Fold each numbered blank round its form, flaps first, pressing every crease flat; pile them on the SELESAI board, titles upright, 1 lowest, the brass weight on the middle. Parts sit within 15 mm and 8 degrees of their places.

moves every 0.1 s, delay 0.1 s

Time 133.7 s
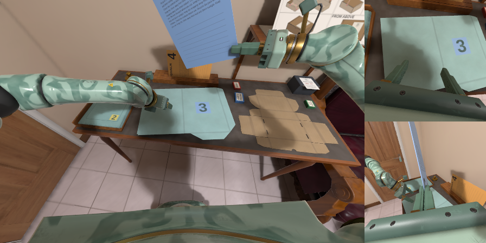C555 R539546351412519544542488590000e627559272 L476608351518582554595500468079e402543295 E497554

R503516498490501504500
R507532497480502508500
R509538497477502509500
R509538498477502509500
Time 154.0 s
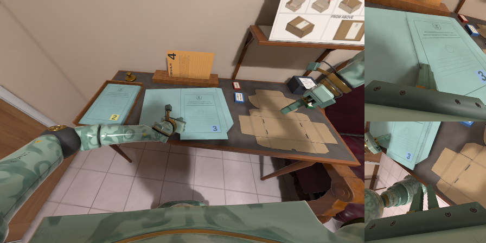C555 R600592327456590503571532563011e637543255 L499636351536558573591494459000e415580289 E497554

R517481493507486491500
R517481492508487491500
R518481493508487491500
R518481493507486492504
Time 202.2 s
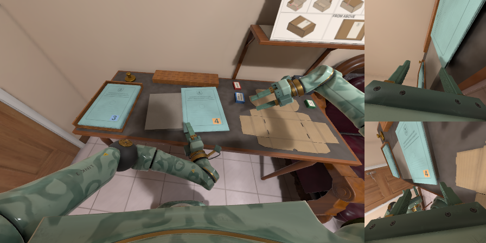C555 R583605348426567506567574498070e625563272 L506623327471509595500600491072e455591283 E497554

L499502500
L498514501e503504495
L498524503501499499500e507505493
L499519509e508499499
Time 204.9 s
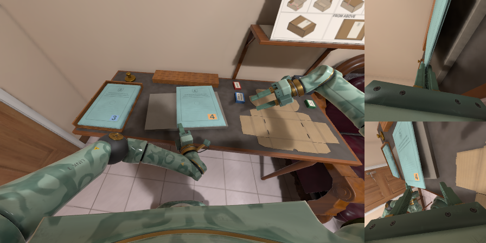C555 R583605348426567506567574498070e625563272 L495625334472510595500599490004e446588287 E497554

L457493499e460492503
L456495500502500500500
L456496502501501500500
L456497503501501500500
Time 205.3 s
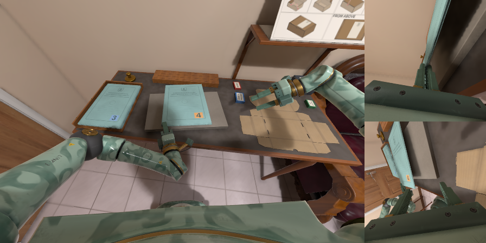C555 R583605348426567506567574498070e625563272 L476622333472509596500600491004e427584288 E497554

L456498504501501500500
L456498505500502500500e464480497
L456498505500502500500e463481493
L456498505501502500500e464482490
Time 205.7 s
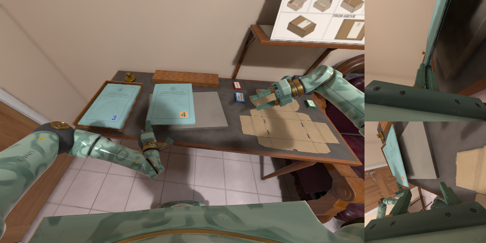C555 R583605348426567506567574498070e625563272 L457621335475509596500600490004e411575288 E497554

L457498505e464484486
L457498505501501499500e464486481
L456498505501502499500e464487476
L456498505501502500500e465487473
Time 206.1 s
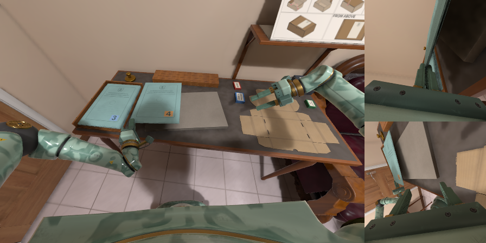C555 R583605348426567506567574498070e625563272 L437621337479509597500600490004e395568282 E497554

L456498505500502500500e468488471
L457498505500502500500e470489469
L457498506501502500500e474491469
L456498505501502500500e478492469
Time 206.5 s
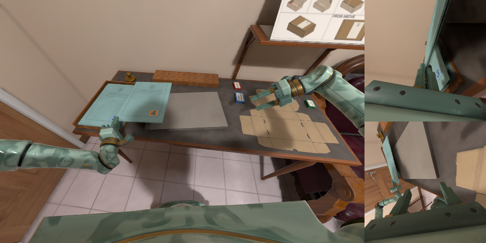C555 R583605348426567506567574498070e625563272 L418620339483510598499599490004e380562270 E497554

L456497505501502500500e481491471
L457498504500502500500e484489475
L457499505500502500500
L456499506
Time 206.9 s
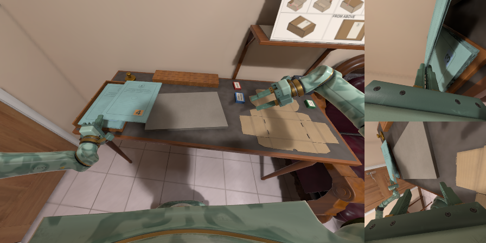C555 R583605348426567506567574498070e625563272 L399620341486510599498599489004e372558257 E497554

L457500505500501499500e493495486
L457502505
L457503505500500500500
L462504505
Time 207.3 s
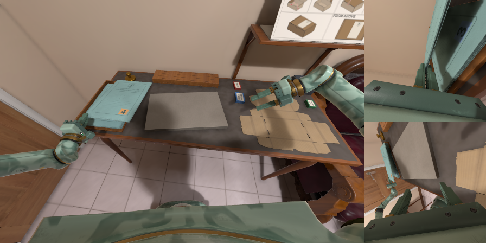C555 R583605348426567506567574498070e625563272 L379620344489511599499599489004e369555251 E497554

L469504504499499500500
L478503503
L484501502
L492501501
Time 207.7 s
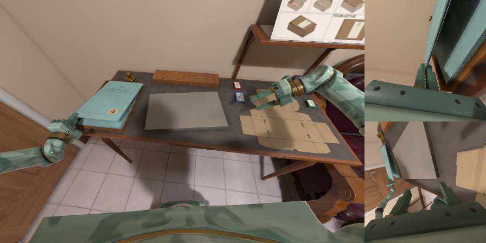C555 R583605348426567506567574498070e625563272 L365622346489512599498599488004e369555251 E497554

hold
hold
hold
hold
L496503501
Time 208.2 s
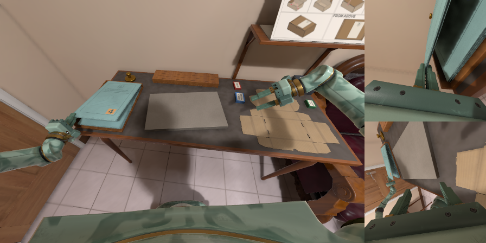C555 R583605348426567506567574498070e625563272 L363622346488512599498599488004e369555252 E497554

L492508502501499499500
L494509502
L497507501500499500515
L499503501
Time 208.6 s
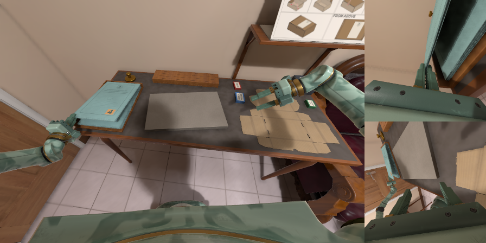C555 R583605348426567506567574498070e625563272 L361625347488512599499599488004e370558253 E497554

L500501500500500500500
hold
L500500499500500500520
hold
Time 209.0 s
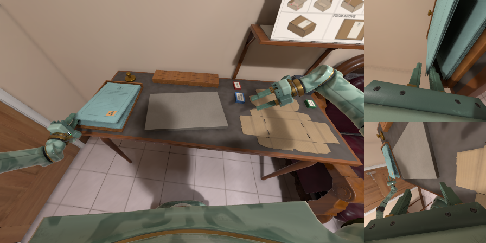C555 R583605348426567506567574498070e625563272 L360626347487512599498599488019e371559254 E497554

L500499499500500500519
hold
L500499500499500500500
L499500502494500501500
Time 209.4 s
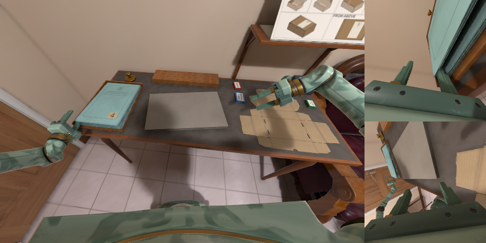C555 R583605348426567506567574498070e625563272 L360626347487512599498599488058e371559254 E497554

L500501503488500502500
L501501503485500502500
L500500502485500502500
L500501502485501502500
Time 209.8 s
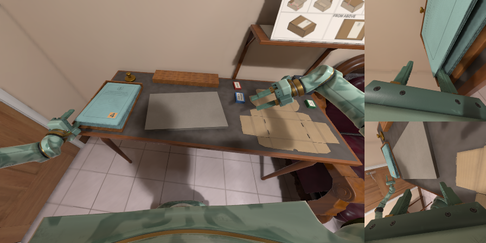C555 R583605348426567506567574498070e625563272 L360627348487526595497596473058e369554253 E497554

L501501501486501501500e497490495
L501500494491500501500
L499499487
L497498482
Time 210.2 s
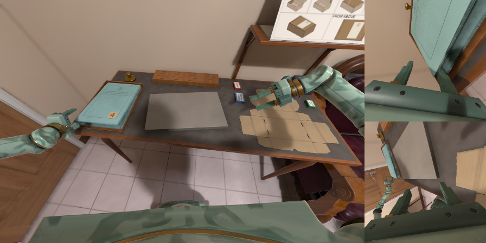C555 R583605348426567506567574498070e625563272 L360628348486544589495589455058e368549251 E497554

L497498481
L499498488
L500499496
hold
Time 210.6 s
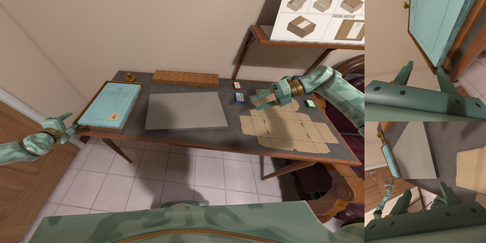C555 R583605348426567506567574498070e625563273 L360627341486544589495589455058e366548245 E497554

hold
L499477499500500499500
L499459500501498497500
L500468503502491489500
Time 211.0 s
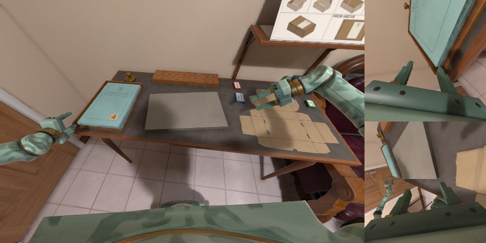C555 R583605348426567506567574498070e625563272 L359624341486544589495589455058e365546242 E497554

L500488506502484481503
L499498507503480477500
L499498507503479477500
L499498506503480477500
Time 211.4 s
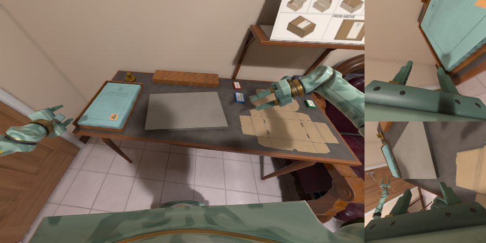C555 R583605348426567506567574498070e625563272 L359615343478545586527588460061e364544240 E497554

L499498506503480477503
L499499506503480477500
L499499506503480477500
L499499505503479477500
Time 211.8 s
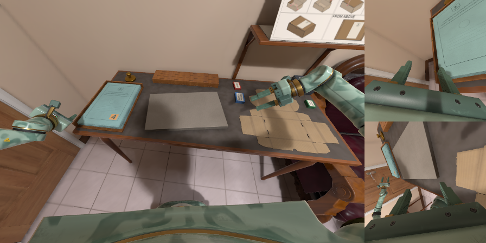C555 R583605348426567506567574498070e625563272 L359615346469551581565573479064e365544244 E497554

L500499505503479477503
L500500505503480477500
L501499506503480477500
L501499506503480477500
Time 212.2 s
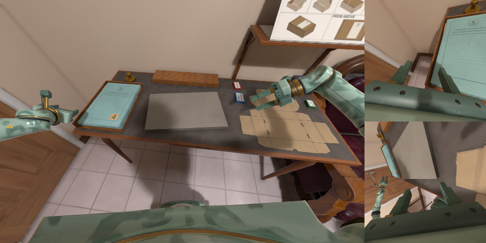C555 R583605348426567506567574498070e625563272 L359615349464558573589545508067e366544249 E497554

L501499506503480477503
L501500505502480477500
L501499505502481479500
L501499503502489487500
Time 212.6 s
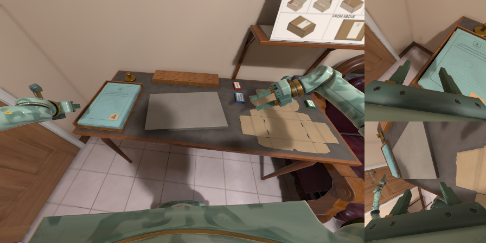C555 R583605348426567506567574498070e625563272 L359615351465568565592511538070e367544253 E497554

hold
hold
hold
hold
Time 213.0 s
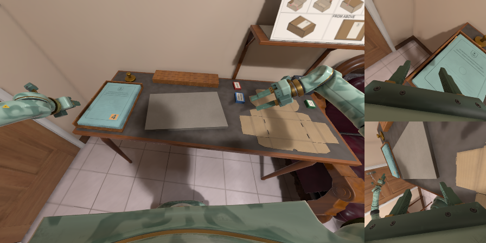C555 R583605348426567506567574498070e625563272 L359615352467571563588499547070e368544254 E497554

B501506493
B504516482
B507527469
B510536458
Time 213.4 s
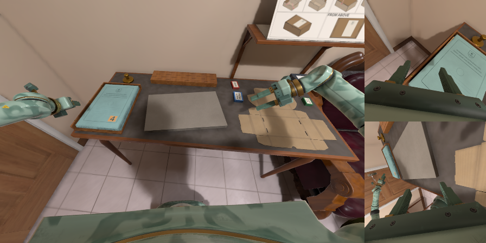C555 R583605348426567506567574498070e625563274 L359614352467570563588500547070e368544252 E497554

B513545448
B516552440
B517557434
B518560430
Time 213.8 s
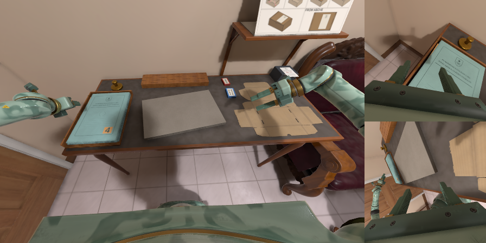C555 R583605348426567506567574498070e627563275 L359614352467570563588500547070e370544250 E497554

B519561428
B519561428
B518559431
B517555436
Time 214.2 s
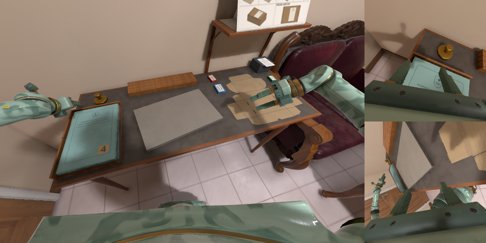C555 R583605348426567506567574498070e627563275 L359615352467571563588500547070e370544249 E497554

B515548444
B512540453
B508531464
B505521476
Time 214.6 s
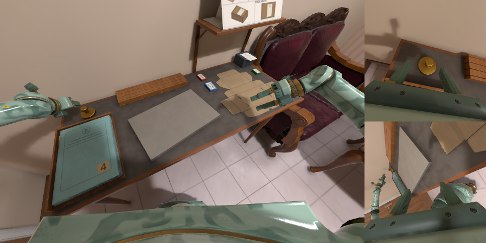C555 R583605348426567506567574498070e627563274 L359615352467571563588500547070e369544251 E497554

B502510488
hold
hold
hold
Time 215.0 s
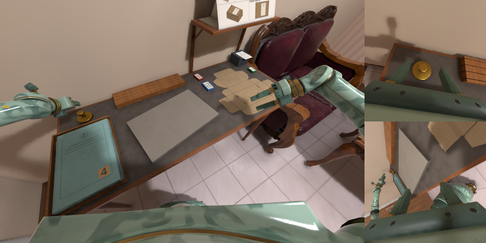C555 R583605348426567506567574498070e625563272 L359615352467571563588500547070e368544254 E497554

hold
hold
hold
hold
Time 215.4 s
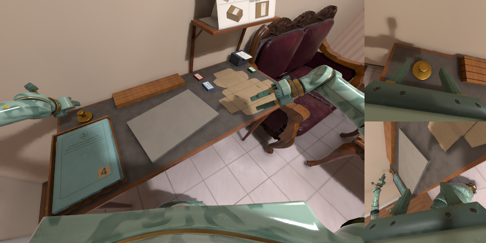C555 R583605348426567506567574498070e625563272 L359615352467571563588500547070e368544254 E497554

E512500
E538500
E568500
E586500
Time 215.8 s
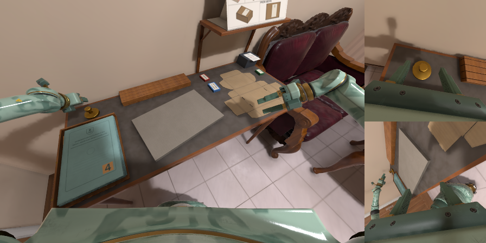C555 R593605341427567513567574492070e628563261 L370615364473571565592500539070e370544265 E502554

E583500
E558500
hold
hold
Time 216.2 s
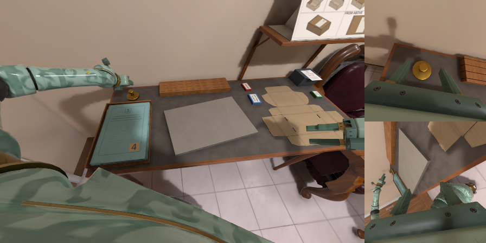C555 R623605306435567535561574471070e631563220 L419615399495571571600500508070e388544305 E521554

hold
hold
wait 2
L500513502
L501527504
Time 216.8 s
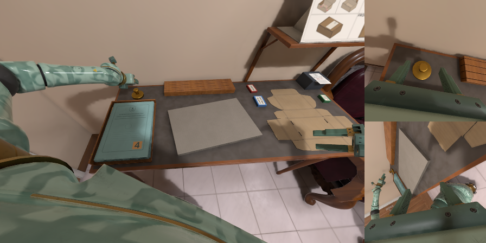C555 R625605303436567537560574470070e631563216 L423615401496571571600500505070e389544308 E522554

L501533505500499500500
L500532506
L500528510
L500524514
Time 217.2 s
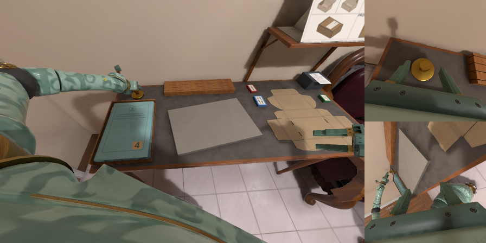C555 R625605303436567537560574470070e631563216 L423628403496571571600500506070e395549312 E522554

L499516512
L499508508
hold
L500500500
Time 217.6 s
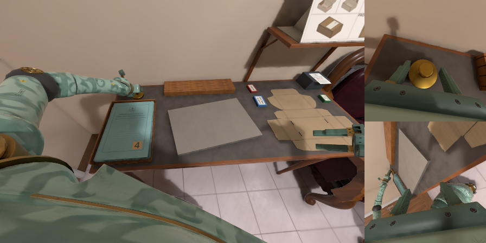C555 R625605303436567537560574470070e631563216 L423636409496570571600500506070e402554316 E522554

L500499500500500500460
L500499500500500500460
L500499500500500500460
L499499499500500500490
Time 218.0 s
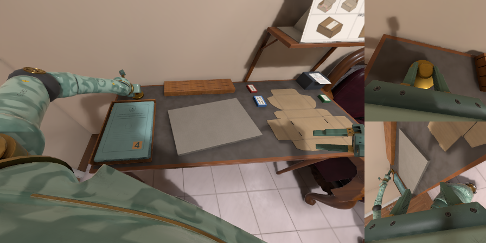C555 R625605303436567537560574470070e631563216 L423636409496570571600500506033e402554316 E522554

L499499499500500500490
L499499500500500500490
hold
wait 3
L500483499
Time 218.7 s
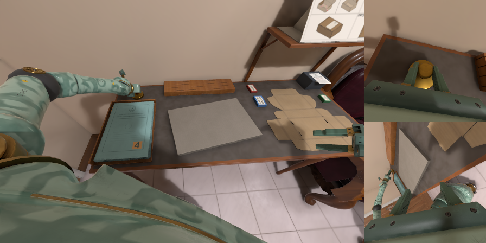C555 R625605303436567537560574470070e631563216 L423636409496571571600500506033e402554316 E522554

L500467496
L502462480501502500500
L503466461501504500500
L503469453501505500500
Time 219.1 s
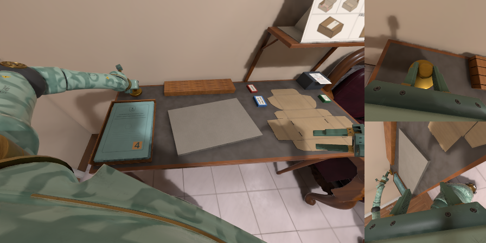C555 R625605303436567537560574470070e631563216 L423626405496571570600501505033e395548312 E522554

L503474451501505499500
L504484450501505499500
L505494447501506500500
L505500445501506500500
